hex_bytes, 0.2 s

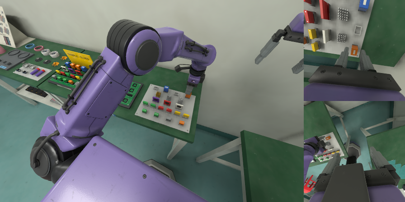R 405 221 304, 0 100 0, 89 0 -46, 94. L 207 470 412, -1 100 0, 35 0 94, 36. Camera 541, 0 82 58, 100 0 0

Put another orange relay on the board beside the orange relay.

8008008008008008000007E78078698008008009E4
